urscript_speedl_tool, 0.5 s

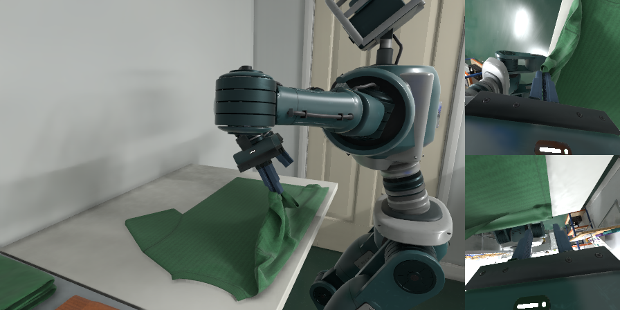R 211 321 1150, 64 69 -33, 45 0 89, 42. L 102 263 700, 44 87 -23, -78 49 38, 4. Base. Camera 1226, 0 24 97, 100 1 0

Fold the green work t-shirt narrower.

speedl(in_tool([0.000, 0.000, 0.000, 0.00, 0.00, 0.00]), a=5) # right
rq_move(158) # right
speedl(in_tool([0.023, -0.078, 0.030, 0.27, 0.00, 0.01]), a=5) # left
rq_move(241) # left
set_base([0.000, 0.000, 0.000])
